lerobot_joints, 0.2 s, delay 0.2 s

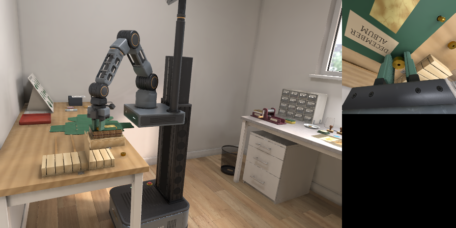R joints -35 34 112 0 34 168, 409 244 105, 1 0 -100, -73 68 0, 23. Torso joints 551. Base. Camera 613 1355 460, -47 -85 -23, -88 47 8
{"j1.pos": -35.0, "j2.pos": 34.5, "j3.pos": 111.6, "j4.pos": -0.1, "j5.pos": 33.6, "j6.pos": 168.1, "grip.pos": 25, "t1.pos": 551.0, "forward.pos": 0.0, "left.pos": 0.0, "turn_left.pos": 0.0}

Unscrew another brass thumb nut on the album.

{"j1.pos": -35.0, "j2.pos": 34.5, "j3.pos": 111.6, "j4.pos": -0.1, "j5.pos": 33.6, "j6.pos": 156.0, "grip.pos": 0, "t1.pos": 550.9, "forward.pos": 0.0, "left.pos": 0.0, "turn_left.pos": 0.0}
